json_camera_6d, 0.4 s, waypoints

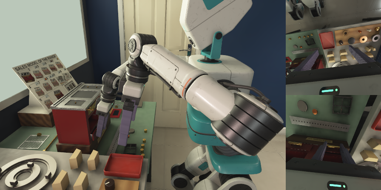R -196 167 885, -25 88 40, -12 38 -92, 54. L -48 104 594, -19 90 40, -12 38 -91, 128. Base. Camera 592, -1 -92 -38
{"right": {"position": [-0.196, 0.167, 0.885], "rotation": [0.960, 0.278, -0.008, -0.118, 0.381, -0.917], "gripper": 0.054}, "left": {"position": [-0.048, 0.104, 0.594], "rotation": [0.975, 0.219, -0.039, -0.123, 0.385, -0.915], "gripper": 0.128}, "base": [0.000, 0.000, 0.000]}

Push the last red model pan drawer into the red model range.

{"right": {"position": [-0.196, 0.166, 0.885], "rotation": [0.959, 0.285, -0.006, -0.118, 0.381, -0.917], "gripper": 0.066}, "left": {"position": [-0.048, 0.104, 0.594], "rotation": [0.975, 0.220, -0.039, -0.123, 0.385, -0.915], "gripper": 0.128}, "base": [0.000, 0.000, 0.000]}
